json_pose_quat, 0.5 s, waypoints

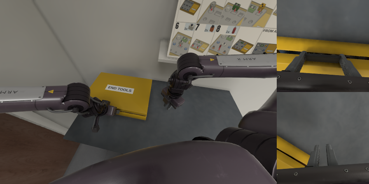R 342 -253 121, 0 0 -100, -96 -27 0, 15. L 415 74 93, 36 -17 -92, 44 90 0, 80. Base. Head -15 52. Camera 130 -19 600, 59 -16 -79, -26 -97 0
{"right": {"position": [0.342, -0.253, 0.121], "rotation": [0.001, -0.798, 0.603, 0.003], "gripper": 0.015}, "left": {"position": [0.415, 0.074, 0.093], "rotation": [0.197, 0.224, 0.953, -0.045], "gripper": 0.080}, "base": [0.000, 0.000, 0.000], "head": [-0.263, 0.906]}

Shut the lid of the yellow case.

{"right": {"rotation": [0.002, -0.798, 0.603, 0.003]}, "left": {"position": [0.408, 0.073, 0.079], "rotation": [0.189, 0.221, 0.956, -0.041], "gripper": 0.074}, "head": [-0.261, 0.907]}
